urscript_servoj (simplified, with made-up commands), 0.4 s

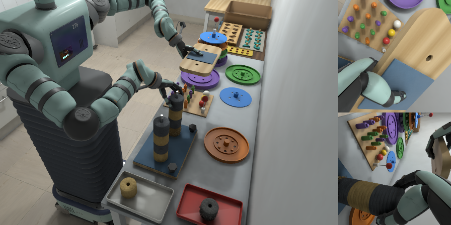R joints 67 30 -69 108 46 -76 30, 485 47 201, 62 -17 -77, 26 97 0, 55, tips 12 5 105, 17 73 105, 4 73 105. L joints 58 81 -61 128 51 -63 -90, 525 259 295, 99 -16 0, 0 0 100, 15, tips 12 -26 104, 18 -53 106, 4 -53 105. Torso joints 316. Base. Camera 672 -655 787, -21 71 -67, 95 32 4
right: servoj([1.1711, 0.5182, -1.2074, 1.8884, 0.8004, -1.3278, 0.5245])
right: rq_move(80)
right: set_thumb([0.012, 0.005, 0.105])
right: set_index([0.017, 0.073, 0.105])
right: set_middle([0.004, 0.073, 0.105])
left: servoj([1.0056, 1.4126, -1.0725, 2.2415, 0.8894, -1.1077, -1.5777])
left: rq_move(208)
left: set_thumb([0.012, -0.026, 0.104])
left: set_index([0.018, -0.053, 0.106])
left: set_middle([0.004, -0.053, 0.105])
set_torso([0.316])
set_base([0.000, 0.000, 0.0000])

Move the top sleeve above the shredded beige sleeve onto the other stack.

right: servoj([1.1797, 0.5225, -1.2005, 1.8929, 0.8142, -1.3329, 0.5234])
right: rq_move(142)
right: set_thumb([0.013, 0.022, 0.103])
right: set_index([0.017, 0.061, 0.104])
right: set_middle([0.004, 0.066, 0.104])
left: servoj([1.0060, 1.4129, -1.0720, 2.2425, 0.8898, -1.1089, -1.5771])
left: rq_move(255)
left: set_thumb([0.014, -0.039, 0.100])
left: set_index([0.017, -0.042, 0.102])
left: set_middle([0.004, -0.046, 0.102])
set_base([0.000, 0.000, 0.0001])
